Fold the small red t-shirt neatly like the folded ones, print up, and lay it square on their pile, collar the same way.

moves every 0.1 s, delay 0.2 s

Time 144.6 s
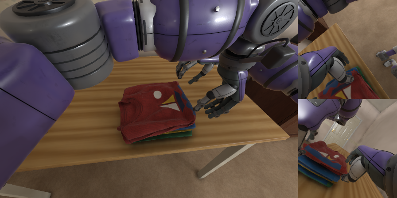C545 R538564343447585495416447491046t515517625i521578626m504578626r487578622e601548282 L541564303447585494416447491046t515483625i521422626m504423626r487422622e474514292 E494545

R508489502501500493500t500495500i500504500m500504500r500504500 L500488500501500491500t500505500i500496500m500496500r500496500e483490501
R509489501500500493500t500497500i500502500 L499488500501500491500i500498500m500497500e483490501
R508490500500500493500t500495500i500504500m500504500r500504500 L498488500501500492500t500505500i500496500m500497500r500496500e485492501
R507488500501500493500i500502500r500502500 L499486500501500492500i500498500m500497500r500498500e485491500
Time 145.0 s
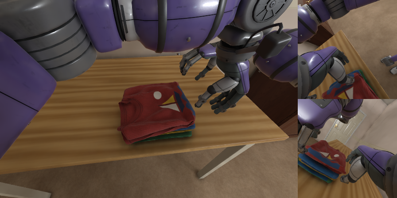C545 R542560344457590496410457491054t515513625i521582626m504582626r487582622e601543283 L542559303459591496409459490054t515487625i521418626m504418626r487418622e468511292 E494545

R507491499501500494500t500495500i500505500m500505500r500505500 L497489499501500493500t500505500i500495500m500495500r500495500e485493500
R507490499501500495500i500502500m500502500r500502500 L495489500500500494500i500498500m500497500r500498500e483492499
R506491499500500495500t500494500i500506500m500505500r500506500 L493490499500500494500t500506500i500494500m500495500r500494500e483492499
R506490500500500495500t500497500i500502500m500501500r500502500 L491490498501500494500t500503500i500498500m500499500r500498500e482496500
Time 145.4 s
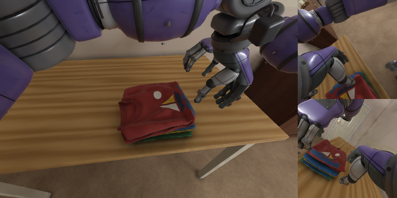C545 R546555344466594497406466490065t515507625i521586626m504587625r487587622e602538284 L541553303471596497405470490065t515493625i521414626m504413626r487413622e459507292 E494545

R506491499500500495500t500494500i500507500m500507500r500507500 L489490498501500494500t500506500i500493500m500494500r500493500
R506491499501500495500t500498500i500502500m500502500r500502500 L487490498500500494500t500502500i500498500m500498500r500498500
R506491499501499495500t500494500i500506500m500506500r500506500 L486490498500500494500t500506500i500494500m500494500r500494500
R505490499501500495500t500498500i500502500m500502500r500502500 L484490497500500494500t500502500i500498500m500497500r500498500
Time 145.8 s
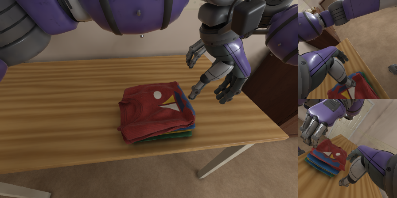C545 R548551343473596497404473491074t515502625i521591626m504591626r487592622e602536284 L537549303478598498403478490074t515498625i521409626m504409626r487408622e453506292 E494545

R505491499500500495500t500495500i500505500m500505500r500505500 L482491497500500494500t500505500i500495500m500494500r500495500
R505491498500500495500t500498500 L480491497501500494500t500502500m500497500
R504492498501500495500t500496500i500505500m500505500r500505500 L479491497501500494500t500504500i500495500m500496500r500495500
R504492499501500495500 L478491496500500494500e470502493
